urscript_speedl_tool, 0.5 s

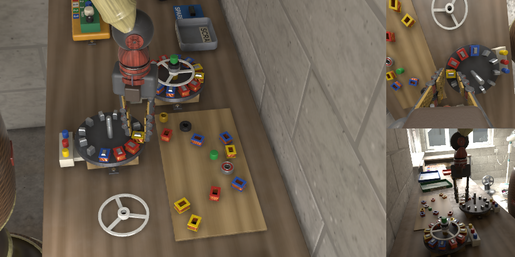R -92 904 872, 0 100 0, -100 0 8, 34. Camera 984, 3 72 70, 100 -4 0

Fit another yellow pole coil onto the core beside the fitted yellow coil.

speedl(in_tool([0.144, -0.111, -0.026, 0.00, -0.01, -0.65]), a=5)
rq_move(184)
